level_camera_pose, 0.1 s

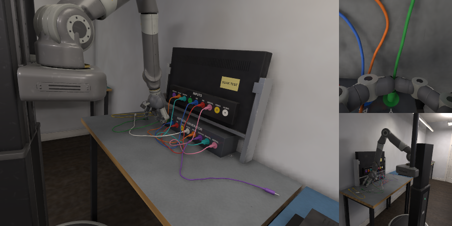R -15 348 999, 23 94 24, -65 -4 76, 0, tips 0 -13 159, 30 102 173, 0 7 162, -30 101 173. Base. Camera 391, 3 28 96, 99 -11 0
R496587500523594524435496576000t500500500i500500500m500500500r500500500 B500500500

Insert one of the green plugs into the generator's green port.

R496587499523594524435496576012t500493499i500522485m500511498r500520486
